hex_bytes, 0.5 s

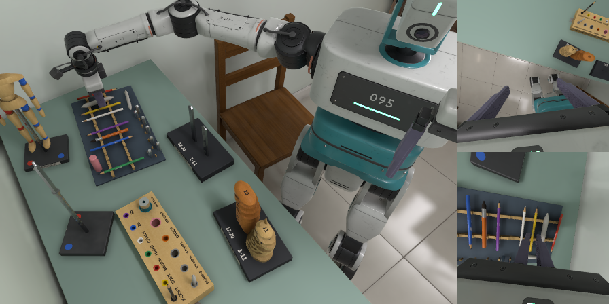R -429 818 835, -10 98 19, -43 -21 88, 16. L 330 466 283, 0 100 0, -86 0 51, 128. Base. Camera 884, 0 80 60, 100 0 0

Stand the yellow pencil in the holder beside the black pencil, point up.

81080893A8237F47FCE06800800800800800800000800800800
